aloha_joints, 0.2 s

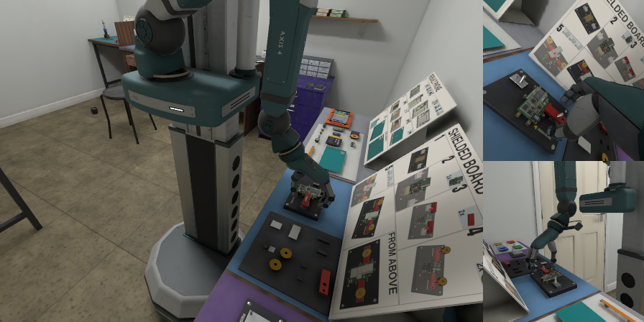R joints -90 49 132 -40 0, 41 430 42, 0 3 -100, -1 100 3, 57, tips 15 11 124, 21 83 125, 4 83 125. Torso joints 768. Base. Camera 538 463 483, -73 -35 -58, -46 89 4
[-1.579, 0.860, 2.305, -0.699, 0.000, 0.59, 0.015, 0.011, 0.124, 0.021, 0.083, 0.125, 0.004, 0.083, 0.125, 0.768, 0.000, 0.000, 0.000]

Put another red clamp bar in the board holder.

[-1.579, 0.824, 2.319, -0.675, 0.000, 0.63, 0.015, 0.009, 0.124, 0.021, 0.084, 0.125, 0.004, 0.085, 0.125, 0.768, 0.000, 0.000, 0.000]
